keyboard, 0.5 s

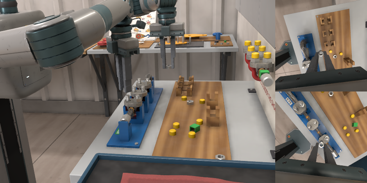R -60 321 983, 0 100 0, 55 0 -84, 23. L 105 314 1214, 1 100 -1, 97 -1 -24, 23. Camera 447, -2 33 95, 100 6 0

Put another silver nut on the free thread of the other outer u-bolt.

R> x23 L> a92 r3 s34 e33 x23
